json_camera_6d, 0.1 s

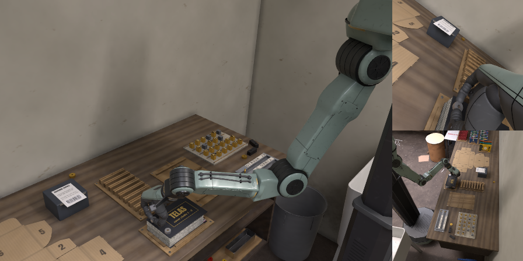R -142 306 1199, -3 88 48, -64 -39 66, 5, tips 23 38 128, 25 69 131, 8 54 76, -13 51 67. Base. Camera 899, 3 -88 -48
{"arm": {"position": [-0.142, 0.306, 1.199], "rotation": [-0.767, 0.283, -0.576, -0.641, -0.387, 0.663], "gripper": 0.005, "thumb": [0.023, 0.038, 0.128], "index": [0.025, 0.069, 0.131], "middle": [0.008, 0.054, 0.076], "ring": [-0.013, 0.051, 0.067]}, "base": [0.000, 0.000, 0.000]}

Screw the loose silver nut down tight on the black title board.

{"arm": {"position": [-0.140, 0.307, 1.199], "rotation": [-0.932, 0.142, -0.334, -0.361, -0.458, 0.813], "gripper": 0.000, "thumb": [0.024, 0.047, 0.125], "index": [0.027, 0.058, 0.125], "middle": [0.008, 0.053, 0.076], "ring": [-0.013, 0.051, 0.067]}, "base": [0.000, 0.000, 0.000]}
